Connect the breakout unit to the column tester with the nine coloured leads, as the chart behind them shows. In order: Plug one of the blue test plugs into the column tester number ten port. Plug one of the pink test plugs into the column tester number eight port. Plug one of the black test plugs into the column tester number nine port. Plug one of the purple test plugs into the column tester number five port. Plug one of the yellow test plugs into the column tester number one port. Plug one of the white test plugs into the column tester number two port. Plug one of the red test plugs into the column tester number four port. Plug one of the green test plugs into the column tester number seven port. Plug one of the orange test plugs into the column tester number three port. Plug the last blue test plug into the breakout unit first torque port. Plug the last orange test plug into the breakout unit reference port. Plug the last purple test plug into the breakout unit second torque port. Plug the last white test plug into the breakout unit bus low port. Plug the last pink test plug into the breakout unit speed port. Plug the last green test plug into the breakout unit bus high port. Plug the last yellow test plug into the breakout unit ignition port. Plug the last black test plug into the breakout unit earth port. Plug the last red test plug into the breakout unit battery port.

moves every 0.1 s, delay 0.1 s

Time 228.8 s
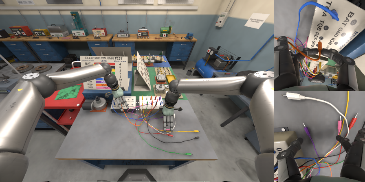C544 R553661341499600493501493400091t500445645i523600631m500554647r477601631e605550309 L471645371525597501474506596005t500513630i523412641m500490632r477415643e407556315 E500544

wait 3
R500499499
hold
R499499500
hold
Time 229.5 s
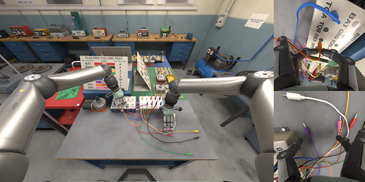C544 R553660341499600493501493400091t500445645i523600631m500554647r477601631e605550309 L470647371525597501474506596005t500513630i523412641m500490631r477415643e407557315 E500544

hold
hold
R501499499 L500499499
R503501498500501500500 L500498499
R504502498 L500498500501500500500
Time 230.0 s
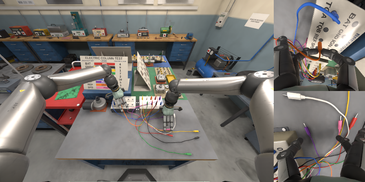C544 R553660341499600493500493400091t500445645i523600631m500554647r477601631e605550309 L470647371525597501474506596005t500513630i523412641m500490631r477415643e407557315 E500544

R504502497 L500497500
R505501497501500499500 L499497499501500501500
R504502497 L499498499501500501500
R502503499
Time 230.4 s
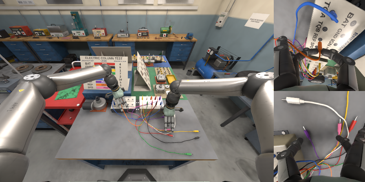C544 R555662340500600493500493400091t500445645i523600631m500554647r477601631e606550308 L470646371524597502474504597005t500513630i523412641m500490631r477415643e407557315 E500544

R501505499 L500501498
R500505499 L500502498
R500505499 L500502499
R500505499 L500501499
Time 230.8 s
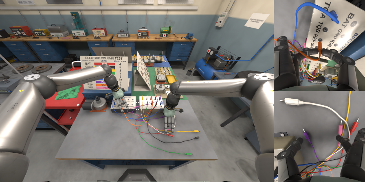C544 R556664340500600493500493400091t500445645i523600631m500554647r477601631e606551308 L470647371524597502474504597005t500513630i523412641m500490631r477415643e407557315 E500544

R500505498 L500501499
R500505498 L500502498
R500505499 L500503498
R500504500 L499503498
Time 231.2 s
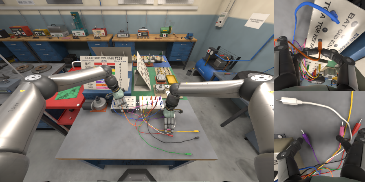C544 R556667340500600493500493400091t500445645i523600631m500554647r477601631e606553308 L470648371524597503474504597005t500513630i523412641m500490632r477415643e407557315 E500544

L499505499
R500500499 L499507499
L500508498
L500508498
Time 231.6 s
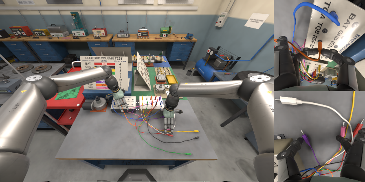C544 R556668340500600493500493400091t500445645i523600631m500554647r477601631e605554309 L470649372524597503474504597005t500513630i523412641m500490631r477415643e407558315 E500544

L499510498
L499512498
L499499499
hold
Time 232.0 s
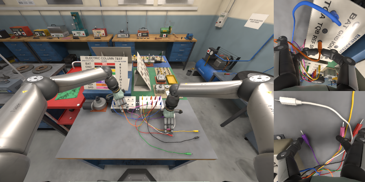C544 R556668341500600493500493400091t500445645i523600631m500554647r477601631e605554310 L470650372524597503474503597006t500513629i523412641m500490631r477415643e407559316 E500544

hold
hold
hold
L500500499
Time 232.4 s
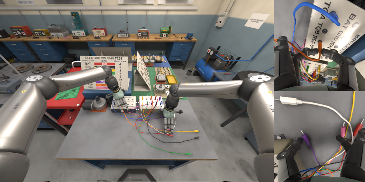C544 R556668340500600493500493400091t500445645i523600631m500554647r477601631e605554309 L470649372524597502474504597005t500513629i523412641m500490631r477415643e407558315 E500544

L500502498
L500507498
L499511498
L499514498
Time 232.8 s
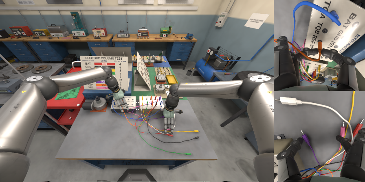C544 R556668341500600493500493400091t500445645i523600631m500554647r477601631e605554309 L470649372524597503474503597006t500513629i523412641m500490631r477415643e407559315 E500544

L499512498
L498506498
L498502498
L499502498
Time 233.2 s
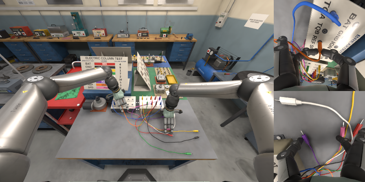C544 R556668341500600493500493400091t500445645i523600631m500554647r477601631e605554309 L470650372524597503474503597006t500513629i523412641m500490630r477415643e408559316 E500544

hold
hold
hold
L499502498
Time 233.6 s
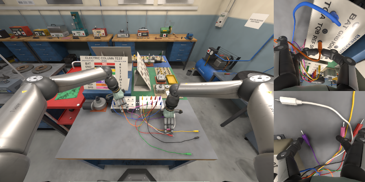C544 R556668340500600493500493400091t500445645i523600631m500554647r477601631e605554309 L470649372524597503474503597006t500513629i523412641m500490631r477415643e407559315 E500544

L499500498
L499499498
L499499498
L498501497
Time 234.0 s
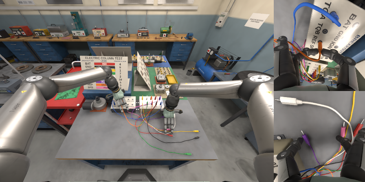C544 R556668340500600493500493400091t500445645i523600631m500554647r477601631e605554309 L470649371524597503474504597005t500513629i523412641m500491631r477415643e407559315 E500544

L499503497
L499506498
L499508498
L499510498
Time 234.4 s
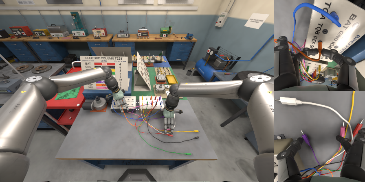C544 R556668340500600493500493400091t500445645i523600631m500554647r477601631e605554309 L470650372524597503474503597006t500513629i523412641m500490631r477415643e407559315 E500544

L499512498
L498514497
L499500500500500500500
L499500499
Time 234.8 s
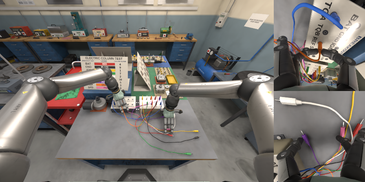C544 R556668341500600493500493400091t500445645i523600631m500554647r477601631e605554309 L470651372524597503474503597006t500513629i523412641m500490631r477415643e407560316 E500544

hold
hold
hold
hold
L498506498
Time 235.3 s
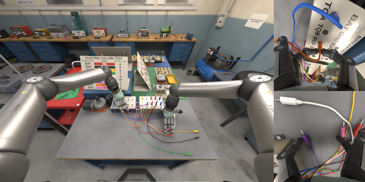C544 R556668340500600493500493400091t500445645i523600631m500554647r477601631e605554309 L470651371524597503474503597005t500513629i523412641m500490631r477415643e407560315 E500544

L498510498
L498514498
L498516498
L498510497
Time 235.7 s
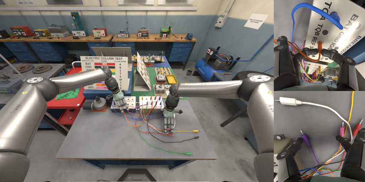C544 R556668341500600494500494400091t500445645i523600631m500554647r477601631e605554310 L470651372524597504474502597006t500513628i523412641m500490630r477415643e407560316 E500544

L498504497t500481488m500530479
L498503498
hold
hold
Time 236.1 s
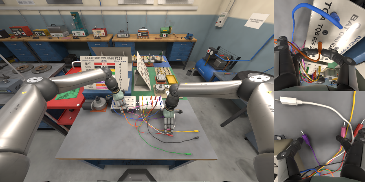C544 R556668341500600493500493400091t500445645i523600631m500554647r477601631e605554309 L470651371524597503474503597006t500513629i523412641m500490631r477415642e407560315 E500544

hold
L499499499500500500500
hold
hold
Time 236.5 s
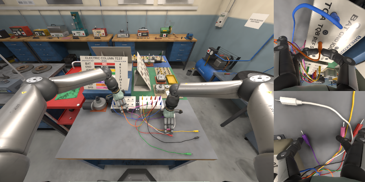C544 R556668340500600493500493400091t500445645i523600631m500554647r477601631e605554309 L470650371524597503475503597005t500513630i523412641m500490632r477415642e407560315 E500544

hold
L500499499
hold
Lm500530476
hold
Ri500502498r500502498 Lr500495497
R500499496t500504500m500497500 L499501499t500483488i500498498m500526479
R500499492498500500500t500507500m500493500 L499504498t500493495i500493495m500512490r500489492
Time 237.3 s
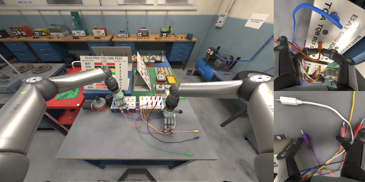C544 R556668340500600493500493400091t500445645i523600631m500554647r477601631e606554309 L470650371524597503474503597005t500513630i523412641m500491632r477414642e407560315 E500544

R500498487497500500500t500510498m500490499 L499505498t500505499i500492494m500496497r500493494
R499498484496500500500t500510496m500489494 Lt500508499i500490492m500491499r500488490
R499498484496500500500t500507496m500489490 L499502498t500509500i500491492m500489500r500489491
R499498486497500500500t500505495m500490487 L499498498i500492494
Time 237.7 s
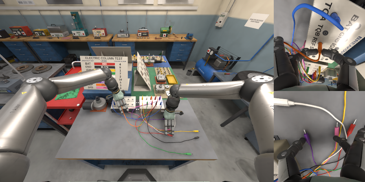C544 R556667336500599490500490401072t500454644i523600632m500543645r477600632e606554308 L470651371524597503474503597011t500516629i523405635m500488629r477407637e406560315 E500544

R500497490498500500500t500506492m500490489 L503496499t500502500m500497500r500493494
R500496495t500509488m500490493 L510496501r500497497
R500493498t500510490m500490498 L513490500500501500500m500501500r500499499
R501491499t500508493m500490499 L512480496501503498500
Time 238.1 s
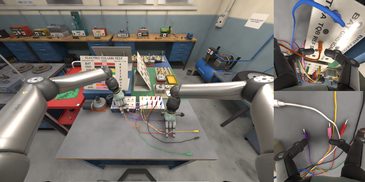C544 R556666332500599486500486401049t500463635i523600632m500530631r477600632e608553307 L472651371524597503474503597024t500521628i523397629m500480630r477398629e408560315 E500544

R501491501500499500500t500506498m500495500 L509467490502506496500
R500493501500498500500t500505500m500495500 L505458484503508494500
R499496502501497500500t500505501m500495500 L504459479505510492500
R500499503501496500500t500505501 L505470476506512490500
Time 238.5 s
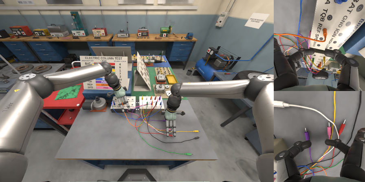C544 R556663332500599486501486401032t500472628i523600632m500521631r477600632e608552307 L476638368529596504482501598023t500521629i523397629m500481630r477397629e403555313 E500544

R501501504501496500500t500506501 L505480476506514489500
R502502505501496500500t500505500 L505486477506514489500
R502502505500496500500t500504500 L506489476506514489500
R502501504500496500500t500502500 L506489475506514489500
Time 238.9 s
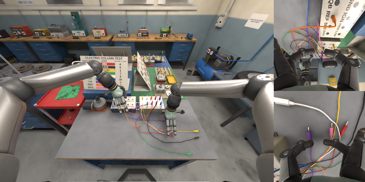C544 R557663334500599488506488401023t500477629i523600632m500517631r477600632e608551307 L479629360542590506498494600023t500521629i523397629m500481630r477397629e391555307 E500544

R501501504501496500500t500502498i500502498m500495498r500502498 L505489475506514489500
R501501504501496500500t500501499i500503497m500501500r500503497 L505489476506514489500
R502502504501497500500t500501499m500499499r500503498 L506490475506515488500
R502502504501497500500t500501501m500502501r500504496 L506490476506514489500e486504485
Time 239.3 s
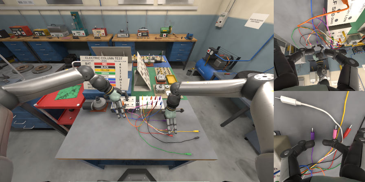C544 R558664337501599488513488402017t500480628i523599632m500515630r477600632e606552308 L482623349559581503520482596023t500521629i523397629m500481630r477397629e382558299 E500544

R502502504501496500500r500503497 L506490477506514489500e488502487
R501501504501496500500r500501499 L506489476507514489500
R501501503500497500500t500501500 L506490476506514489500
R501500502500498500500 L506489477506514489500
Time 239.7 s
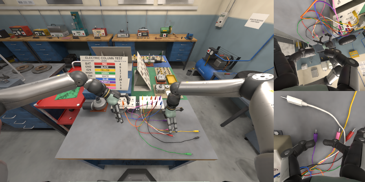C544 R558665339502599490518489402018t500481629i523599632m500516630r477603629e606552309 L485619338571570496536469588023t500521629i523397629m500481630r477397629e376559292 E500544

L506490477506514489500
L505491479506513489500
L505492482505511491500
L503494488503507494500
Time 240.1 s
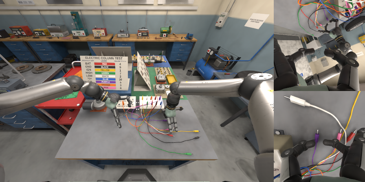C544 R559665340502599489520489403018t500481629i523599632m500516631r477602629e605552309 L488615329580559487546454576023t500521629i523397629m500481630r477397629e373561288 E500544

L502497493502504497500
hold
L501499498
hold
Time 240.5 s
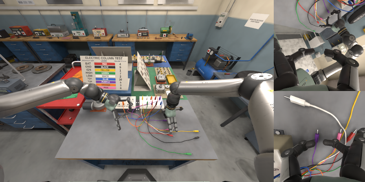C544 R559665340502599489520489403018t500481629i523599632m500516631r477602629e605552309 L489613326582555483549449571023t500521629i523397629m500481630r477397629e372562287 E500544

hold
R501500499500501500500
R501500500500503500500
R501500500501504500500
R501501500501506500500
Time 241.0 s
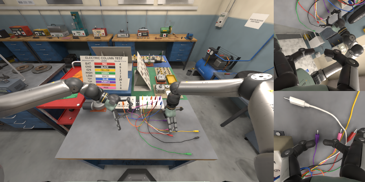C544 R559665340502599489517489402018t500481629i523599632m500516631r477602629e605552309 L489613326582555483549449571023t500521629i523397629m500481630r477397629e372562287 E500544

R501501500500507500500
R501501500500507500500
R501501500500507500500
R501501500500507500500
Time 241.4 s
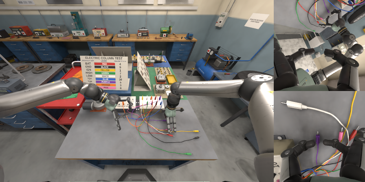C544 R559666341501599490509490401018t500481629i523599632m500516631r477602629e606553309 L489613326582555483549449571023t500521629i523397629m500481630r477397629e372562287 E500544

R501502500500506500500
R501504500501505500500
R501507500501504500500
R501510499e495505504
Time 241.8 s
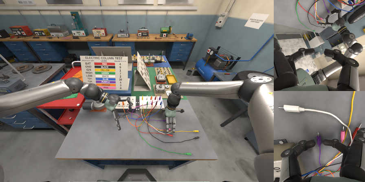C544 R559668341500599490499490401018t500481629i523599632m500516631r477602629e606554308 L489613326582555483549449571023t500521629i523397629m500481630r477397629e372562287 E500544

R500511499e494503503
R500509499
R501506499
R500502499
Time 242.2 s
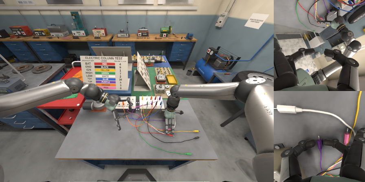C544 R560673341500600490498490401018t500481629i523599632m500516631r477602629e605556309 L489613326582555483549449571023t500521629i523397629m500481630r477397629e372562287 E500544

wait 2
Rt500501500m500498500
Rt500504500m500495500
hold
Rt500504501m500495500
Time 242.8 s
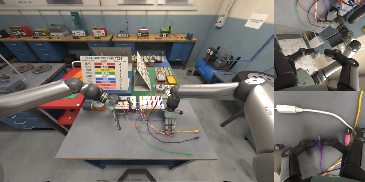C544 R560673341500600490498490400014t500483628i523599632m500515631r477602629e605557309 L489613326582555483549449571023t500521629i523397629m500481630r477397629e372562287 E500544

Rt500503501m500495500
Rt500499500m500499499
Rt500505496i500502498m500489493r500497502
R500499499t500511492i500499501m500480485r500494505
